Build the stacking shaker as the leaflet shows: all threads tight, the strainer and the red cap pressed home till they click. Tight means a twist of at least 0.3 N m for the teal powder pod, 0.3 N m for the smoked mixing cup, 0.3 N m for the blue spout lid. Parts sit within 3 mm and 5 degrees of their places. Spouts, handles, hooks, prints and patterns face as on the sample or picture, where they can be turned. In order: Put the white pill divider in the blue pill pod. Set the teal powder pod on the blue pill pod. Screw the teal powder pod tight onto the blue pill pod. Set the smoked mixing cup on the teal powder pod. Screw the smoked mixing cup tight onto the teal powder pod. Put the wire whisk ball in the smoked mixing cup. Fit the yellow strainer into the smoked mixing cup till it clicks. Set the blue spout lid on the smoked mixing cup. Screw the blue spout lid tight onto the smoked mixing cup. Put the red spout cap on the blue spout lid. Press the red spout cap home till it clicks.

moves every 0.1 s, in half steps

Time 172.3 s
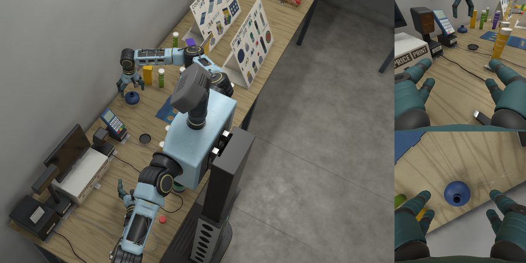C557 R446903575501600498412500453091t518446632i519554631m481554631r481446631e520833565 L460904446487526596599500513088t518552631i519448631m481448631r481553631e468833342

R496574540
R499542521
hold
hold
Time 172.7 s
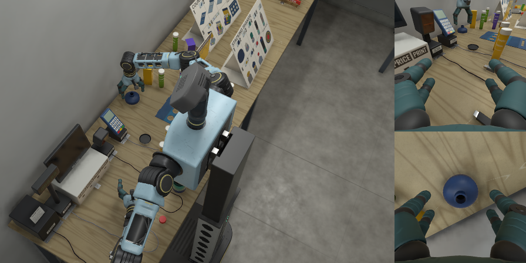C557 R446913580500600499412500453091t518446632i519554631m481554631r481446631e517836562 L460904446487526596599500513088t518552631i519448631m481448631r481553631e468833342

hold
hold
R500514500
R500530500
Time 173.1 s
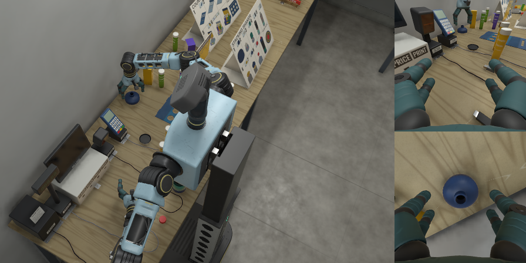C557 R446913580500600500412500453091t518446632i519554631m481554631r481446631e517837562 L460904446487526596599500513088t518552631i519448631m481448631r481553631e468833342

R502546499502500501500
R502556499
R502554499
R502546499
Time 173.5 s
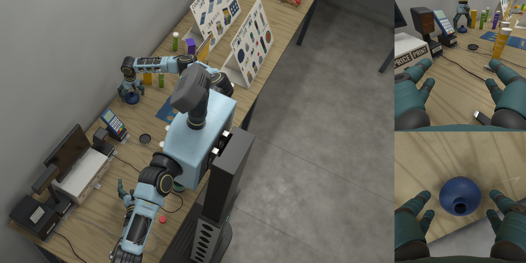C557 R446922580500600501412500453091t518446632i519554631m481554631r481446631e515840559 L460904446487526596599500513088t518552631i519448631m481448631r481553631e468833342

R502528499
hold
hold
hold
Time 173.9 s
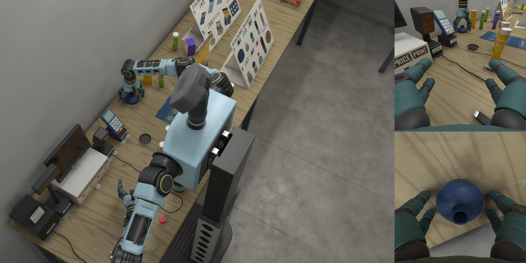C557 R446925580500600501412500453091t518446632i519554631m481554631r481446631e513841557 L460904446487526596599500513088t518552631i519448631m481448631r481553631e468833342

hold
Rt500503500i500496500m500495500r500504500
hold
Rt500503500i500496500m500495500r500504500
Rt500504500i500496500m500495500r500504500
Ri500496500m500495500r500504500
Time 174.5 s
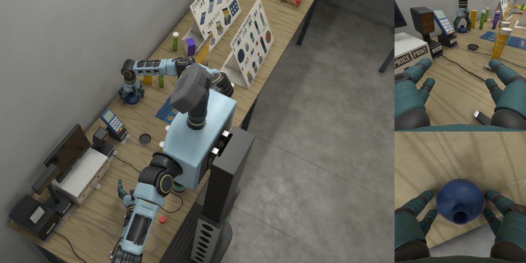C557 R445925580500600501412500453082t518451632i519549631m481548631r481451631e513841557 L460904446487526596599500513088t518552631i519448631m481448631r481553631e468833342

Rt500504500i500496500m500495500r500504500
Rt500504500i500496500m500495500r500504500
Ri500496500m500495500r500504500
Rt500504500i500496500m500495500r500504500
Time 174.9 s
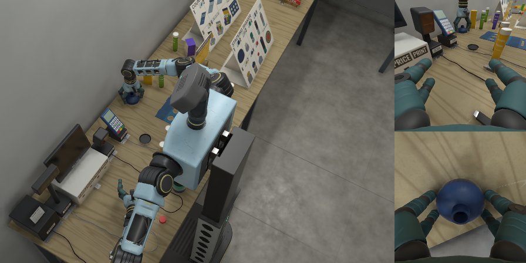C557 R446925580500600501412500453073t518455632i519544631m481542631r481456631e513841557 L460904446487526596599500513088t518552631i519448631m481448631r481553631e468833342

Rt500504500i500496500m500495500r500504500
Rt500504500i500496500m500495500r500504500
Rt500499500i500495500m500495500r500505500
Ri500501500m500501500
Rt500501500i500499500m500499500r500501500
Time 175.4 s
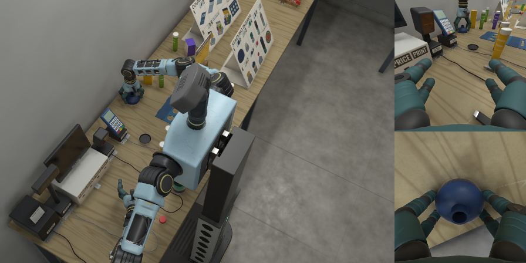C557 R446925580500600501412500453070t518456631i519542631m481540631r481459631e513841557 L460904446487526596599500513088t518552631i519448631m481448631r481553631e468833342

Rt500515498i500478497m500478496r500522497
Rt500529494i500457488m500458487r500542488
Rt500537489i500446477m500447476r500553477
Rt500536490
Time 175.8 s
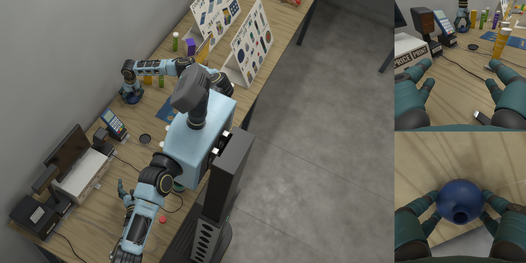C557 R445925580500600501412500453063t519461630i519540631m481537631r481463631e513841557 L460904446487526596599500513088t518552631i519448631m481448631r481553631e468833342

hold
Rt500534491
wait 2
R502484499e500488508
R501466498500498500500
R503438487500484500500
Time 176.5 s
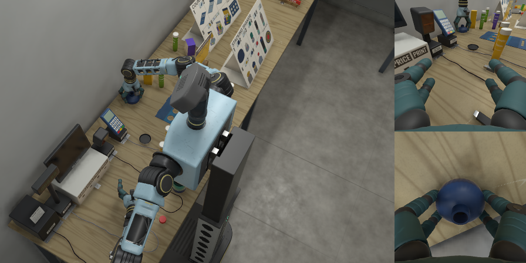C557 R445923580499600501412500453063t520461630i519540631m481537631r481463631e514840559 L460904446487526596599500513088t518552631i519448631m481448631r481553631e468833342

R509416473500464500500
R515390450500430500500
R523372432499402498500
R527364416499382498500
